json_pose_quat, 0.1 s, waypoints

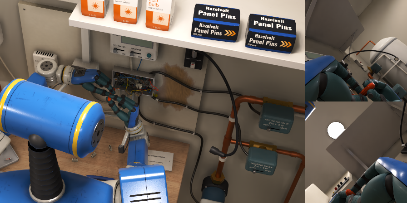R 596 -79 302, 14 81 58, -11 -57 82, 0, tips 15 38 123, 16 56 125, 7 45 63. L 617 -76 312, -7 -81 -58, 10 57 -81, 0, tips 16 -34 125, 17 -53 125, 7 -45 62. Camera -590 -215 1515, 70 0 -71, 6 -100 6
{"right": {"position": [0.596, -0.079, 0.302], "rotation": [0.079, 0.038, 0.459, 0.884], "gripper": 0.000, "thumb": [0.015, 0.038, 0.123], "index": [0.016, 0.056, 0.125], "middle": [0.007, 0.045, 0.063]}, "left": {"position": [0.617, -0.076, 0.312], "rotation": [0.010, -0.060, -0.887, 0.459], "gripper": 0.000, "thumb": [0.016, -0.034, 0.125], "index": [0.017, -0.053, 0.125], "middle": [0.007, -0.045, 0.062]}}

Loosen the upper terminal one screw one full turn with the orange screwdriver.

{"right": {"position": [0.598, -0.079, 0.300], "rotation": [0.078, 0.040, 0.464, 0.882], "thumb": [0.017, 0.056, 0.118], "index": [0.022, 0.025, 0.108]}, "left": {"position": [0.619, -0.078, 0.314], "rotation": [0.009, -0.060, -0.886, 0.460], "thumb": [0.016, -0.069, 0.108], "index": [0.023, -0.022, 0.107], "middle": [0.007, -0.044, 0.064]}}
